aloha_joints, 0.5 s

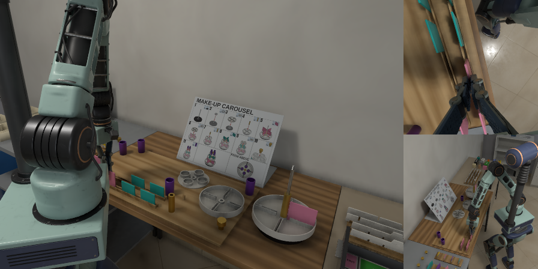R joints -70 33 15 123 -21 26 147, 77 394 83, 1 0 -100, -71 -71 0, 3. Torso joints 368. Base. Camera 159 -562 639, 25 88 -40, 97 -26 5
[-1.222, 0.584, 0.269, 2.151, -0.359, 0.449, 2.560, 0.02, 0.368, 0.000, 0.000, 0.000]

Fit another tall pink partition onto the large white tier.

[-1.194, 0.530, 0.299, 2.155, -0.329, 0.499, 2.530, 0.00, 0.368, 0.000, 0.000, 0.000]
